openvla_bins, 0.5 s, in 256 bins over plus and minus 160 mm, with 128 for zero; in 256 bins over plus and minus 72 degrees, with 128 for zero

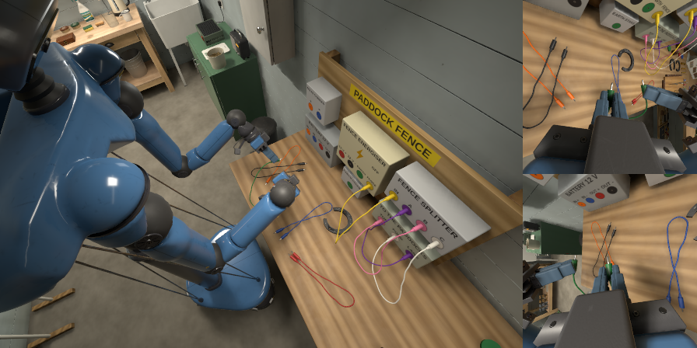R 107 26 925, 20 -17 97, 62 78 1, 11. L 53 -65 992, 67 66 34, 6 41 -91, 11. Base. Camera 1024, -15 -54 -83

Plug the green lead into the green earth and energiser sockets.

194 151 170 119 146 139 0 184 130 154 139 116 120 1 128 128 128
